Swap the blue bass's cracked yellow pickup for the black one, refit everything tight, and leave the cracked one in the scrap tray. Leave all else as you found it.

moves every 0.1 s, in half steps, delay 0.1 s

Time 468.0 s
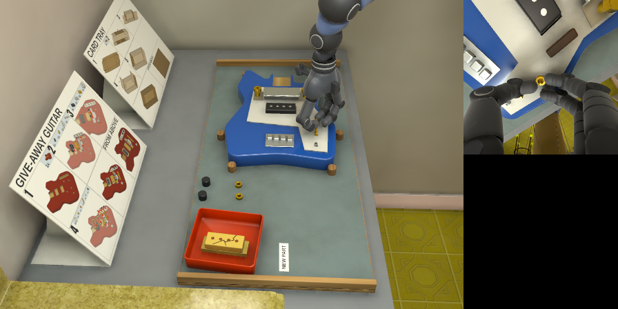C542 R546711518500600500582500557006t500483658i515515661m485509659e635591570

R494498494500590500500m500498499
R494498496500592500500t500505498i500494497
R494498498500594500500i500493497m500498499e494516504
R494498498502598498500t500506497m500498499
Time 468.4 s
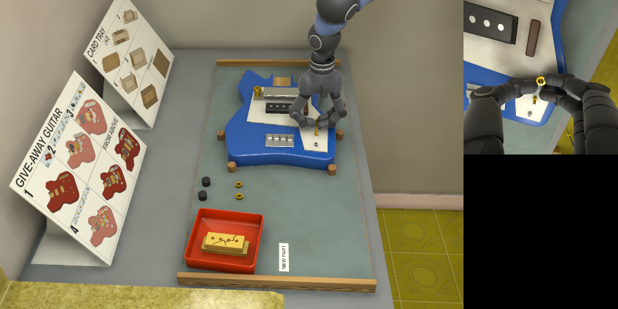C542 R545711517499600500600501491005t500484658i515515661m485508658e634594570

R496498498502586498500t500503499i500495498m500499500
R498498498500560500500t500500499i500499500m500501501
R500498498500528500500t500498500i500501500m500503501
R502498496500498500500t500497500i500503500m500504500e502498500
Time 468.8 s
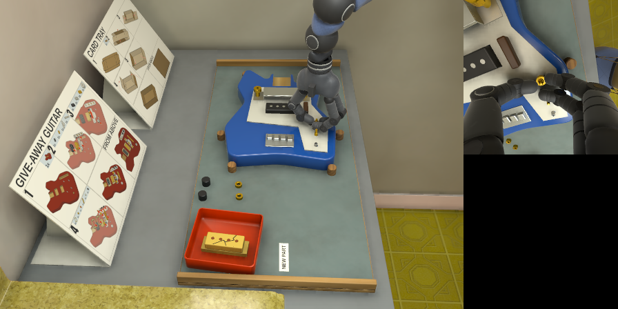C542 R544711518500600500585500448007t500483658i515515661m485508659e633596571

R502498496500468502500t500496500i500505500m500505500e504494498
R504498496500436502500t500496500i500505500m500505500
R506496498500414500500t500498500i500502500m500507501
R506496498500406500500i500500499m500506501e504490498
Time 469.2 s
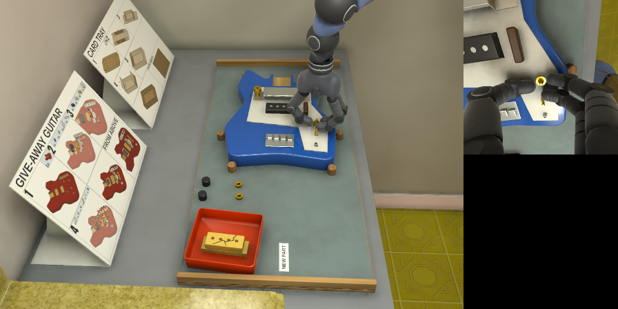C542 R544712517500600500599500487015t500479658i515520661m485514659e633594570

R508496498500404500500m500505501
R508496498500406500500e508490500
R506498500498406500500t500503501i500498500m500499501e506490498
R504496500498428500500t500506500i500495500m500496500
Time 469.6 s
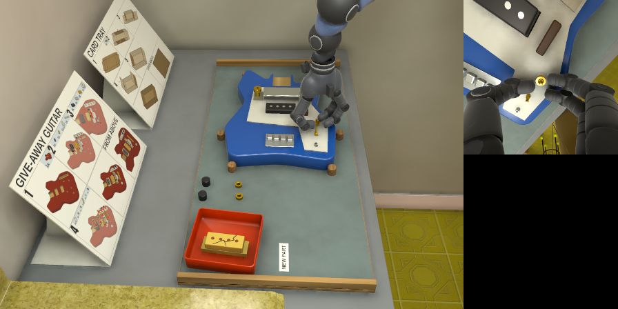C542 R546712518500600500583500556017t500480658i515519660m485518660e634591569

R504498500500460500500
R502498498500482502500t500505500i500495500m500495500
Rt500499500i500495500m500495500
Ri500499500
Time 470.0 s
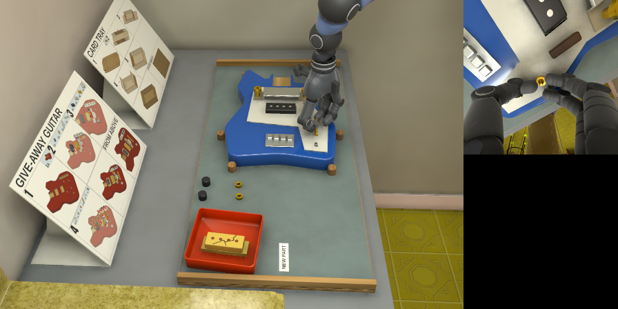C542 R546711518499600500570501571008t500483659i515515661m485513660e635590570

Rm500495500
Rt500501499i500498499m500501500
R500498496500508500500t500504498i500497498m500499499
R500498496500518500500t500506497i500495497m500498498
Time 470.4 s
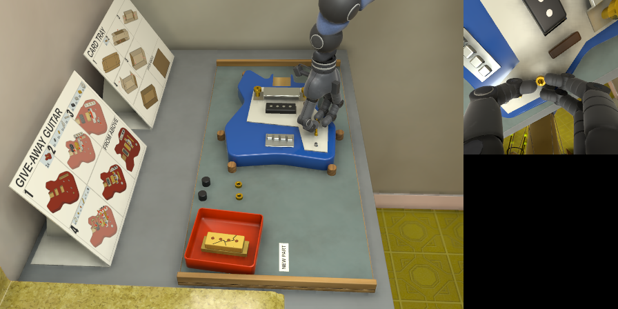C542 R546712518499600499574501568007t500483658i515515661m485510659e635591570

R498498496502544498500t500506497i500493497m500496498e492506500
R498498494502572498500t500505498i500494498m500498499
R496498494502588500500t500503498i500495498m500501500e494514504
R496498496500592500500t500504498i500494497m500501500
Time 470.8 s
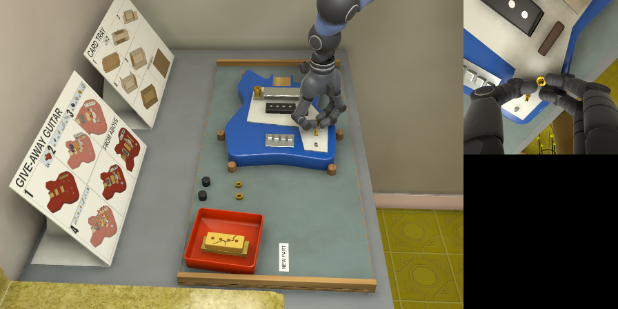C542 R545712517500600500596500528006t500484658i515515661m485508658e634592570

R496498496500594500500m500499500e496518506
R496498498500598500500t500505497i500493497
R496498498502590500500t500503498i500495498m500499500e496516504
R498498498502564500500t500501500i500499500m500501500
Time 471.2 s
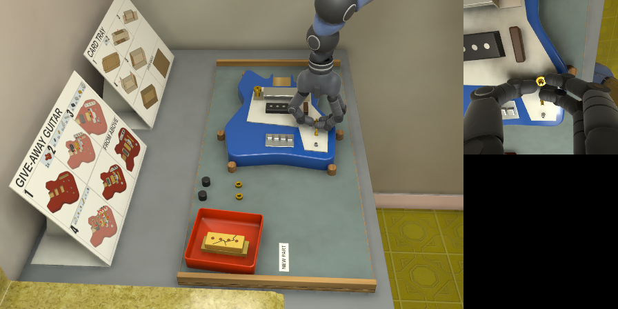C542 R544712517500600500591500460005t500483658i515515661m485507658e633595571

R498498496500532500500t500499500i500501500m500502500
R500498496500500500500t500497500i500503500m500504500
R502498496500472500500t500496500i500505500m500505500
R504496496500440500500i500505500m500505500e504492500
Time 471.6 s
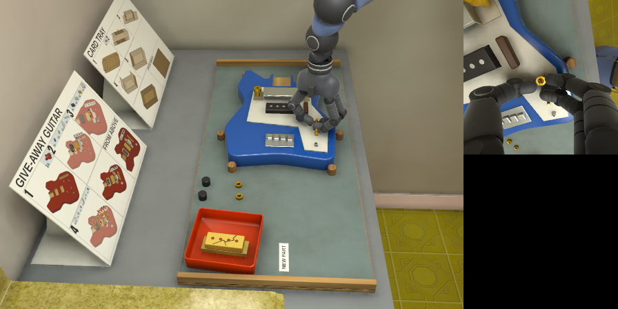C542 R544712517500600500592500461012t500480659i515518661m485511658e633595571

R506496498500414500500i500502500m500507501
R508496498500406500500m500506502e506490498
R508496498498406500500i500499499m500505501e508490498
R506496500498404502500m500503501e508490498
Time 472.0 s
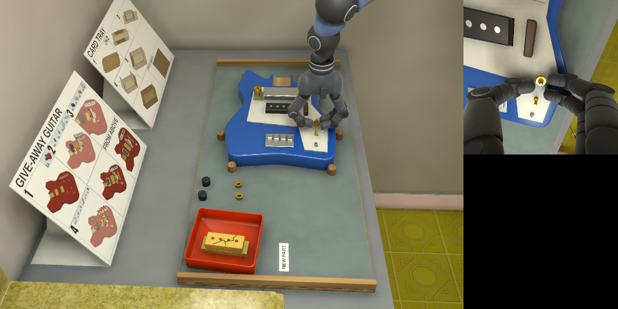C542 R545712517500600500598500521017t500479659i515520661m485517660e634592570

R506496500500404502500t500502500i500498499m500500501
R506496500500424500500t500506500i500495500m500496501
R504498498500456500500m500495500
R502498498500482500500t500505500i500495500m500495500
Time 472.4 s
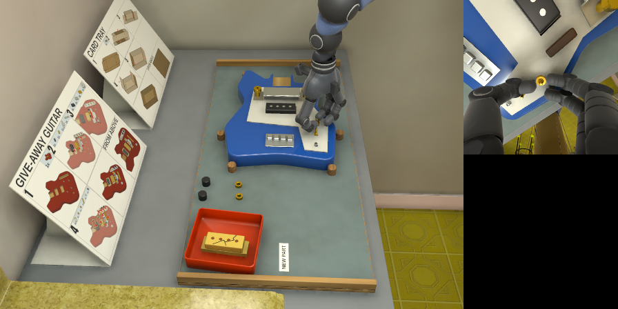C542 R546711518500600500573500569010t500483659i515516660m485515660e635590570

R502498498500494500500t500499500i500498500m500494500
Ri500500499m500495500
Rm500495499
Rt500501499i500498499m500499499
